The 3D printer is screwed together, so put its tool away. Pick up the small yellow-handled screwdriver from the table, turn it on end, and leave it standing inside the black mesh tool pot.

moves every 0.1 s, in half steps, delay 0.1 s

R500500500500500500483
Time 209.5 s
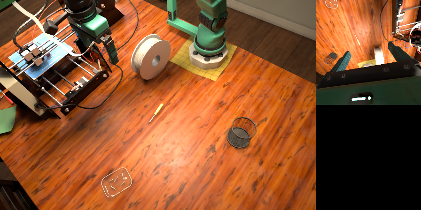C559 R450617364500600500424500565110

R507516496500500502500
R519542490497498503465
R534572485495496505500
R545592484494494507471
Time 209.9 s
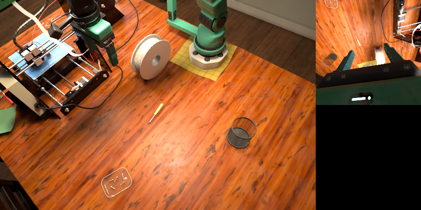C559 R452621363499600499423500564076

R553602485494494509500
R556606488492494506482
R559608495492494506500
R560606499492494506500
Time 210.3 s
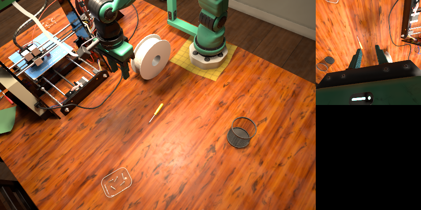C559 R461640360494600495421499561039

R560604506492496506500
R562604508493496504500
R562602514495496505500
R564602517495494505500
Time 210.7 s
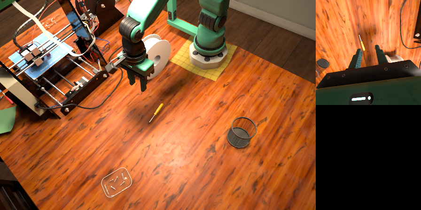C559 R472659361491599491419498559039

R562602523493494504500
R562602525493496504500
R558604526495496505500
R552606524495496503500
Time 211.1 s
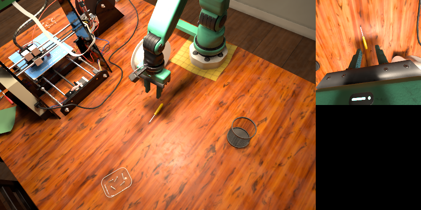C559 R483678365488598486418498557039

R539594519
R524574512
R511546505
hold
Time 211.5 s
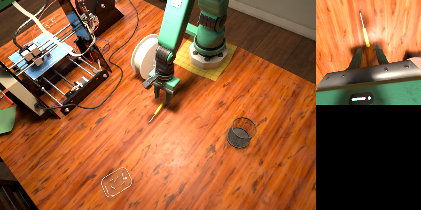C559 R489694368487598485417498556039

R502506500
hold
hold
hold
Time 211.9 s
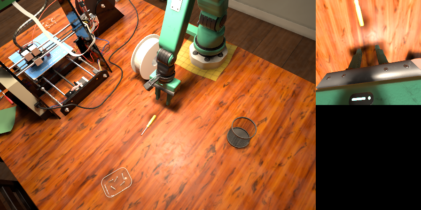C559 R490695368487598485417498556039

hold
hold
R487486478
R473474455498500500500
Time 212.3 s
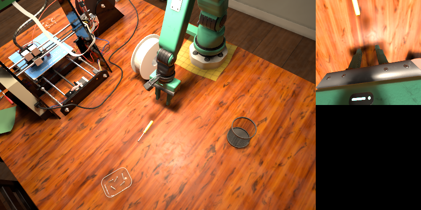C559 R490695368487598485417498556039

R458480425
R453498411
R458516423
R473524449
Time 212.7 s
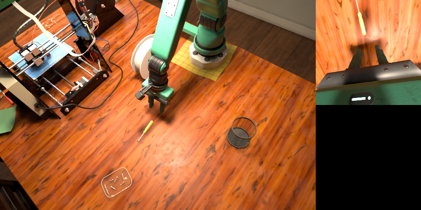C559 R482693355487598484417498556039

R487520475
hold
hold
hold
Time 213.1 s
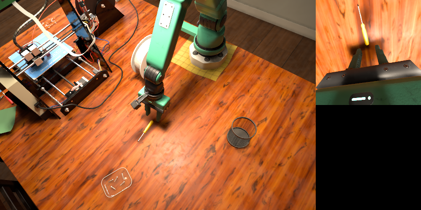C559 R480696351487598484417498555039

R500500500
R499502498500500500485
R494516490
R488528481500500500481
R490528483
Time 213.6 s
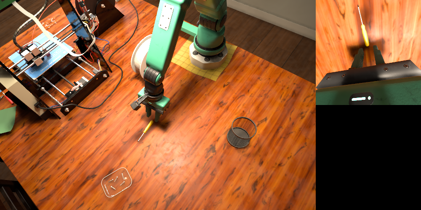C559 R479697350487598484417498555021

R494520488
hold
hold
hold
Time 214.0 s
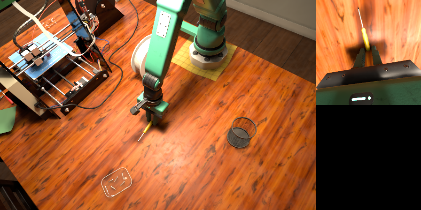C559 R478701348487598484417498555020

R500500500500500500479
hold
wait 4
R506472491502498499500
R517442481507494496500
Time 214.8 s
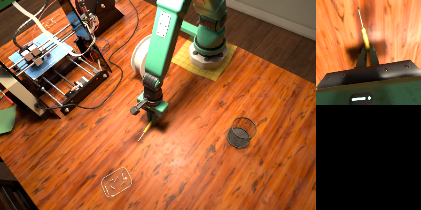C559 R478701348487598484417498555011

R540422468515486489500
R564422462524482483500
R581428459531478481500
R589436461533476481500
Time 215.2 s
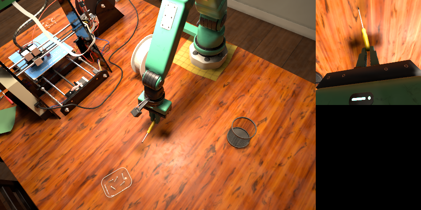C559 R484689343494599491413499550011

R594444468535476483500
R595448473535476483500
R595448479536476486500
R594448485536476488500
